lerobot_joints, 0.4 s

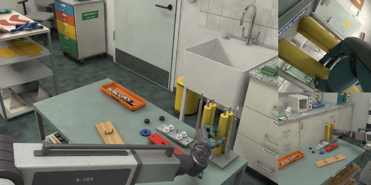R joints 0 71 127 110 -41 155, 822 111 120, 100 2 -4, -2 100 2, 24, tips 15 26 122, 25 65 123, 6 66 122, -8 29 64, -17 31 56. Torso joints 687. Base. Camera 147 -568 818, 37 79 -49, 91 -41 2
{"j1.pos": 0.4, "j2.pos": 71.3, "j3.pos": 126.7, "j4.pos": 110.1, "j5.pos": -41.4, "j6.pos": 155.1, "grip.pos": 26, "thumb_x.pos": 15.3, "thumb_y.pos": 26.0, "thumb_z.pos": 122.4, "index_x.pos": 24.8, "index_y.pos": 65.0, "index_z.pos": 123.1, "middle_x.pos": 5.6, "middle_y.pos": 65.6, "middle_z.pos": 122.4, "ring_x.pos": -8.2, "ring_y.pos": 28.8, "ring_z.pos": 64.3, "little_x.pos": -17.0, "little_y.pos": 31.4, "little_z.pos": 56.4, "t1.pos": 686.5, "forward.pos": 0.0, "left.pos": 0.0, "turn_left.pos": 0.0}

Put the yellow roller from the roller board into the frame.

{"j1.pos": 0.5, "j2.pos": 71.1, "j3.pos": 128.7, "j4.pos": 110.0, "j5.pos": -41.6, "j6.pos": 155.2, "grip.pos": 10, "thumb_x.pos": 17.0, "thumb_y.pos": 47.0, "thumb_z.pos": 115.3, "index_x.pos": 22.0, "index_y.pos": 52.9, "index_z.pos": 120.3, "middle_x.pos": 5.2, "middle_y.pos": 57.5, "middle_z.pos": 119.4, "ring_x.pos": -8.7, "ring_y.pos": 28.9, "ring_z.pos": 62.6, "little_x.pos": -16.3, "little_y.pos": 31.5, "little_z.pos": 57.2, "t1.pos": 686.5, "forward.pos": 0.2, "left.pos": -0.1, "turn_left.pos": 0.0}
